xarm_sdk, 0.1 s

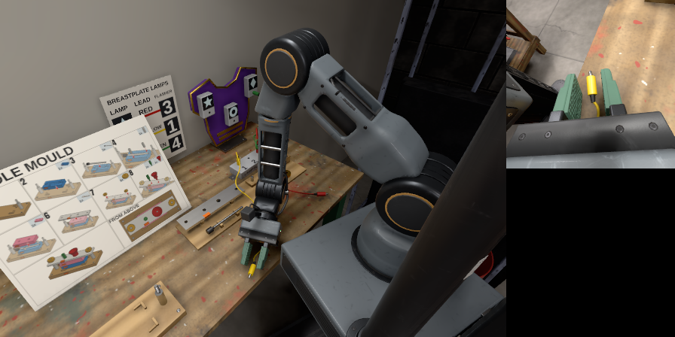R 218 246 23, -62 61 -50, 70 71 -1, 29. Base. Camera -120 401 618, 70 -34 -63, -45 -89 -2
arm.set_servo_cartesian([218.2, 246.0, 23.3, -179.0, -60.2, 134.4])
arm.set_gripper_position(258)
base.move(0.0, 0.0, 0.0)

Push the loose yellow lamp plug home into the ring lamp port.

arm.set_servo_cartesian([218.2, 246.1, 20.7, -179.0, -60.2, 134.2])
base.move(0.1, 0.0, 0.0)
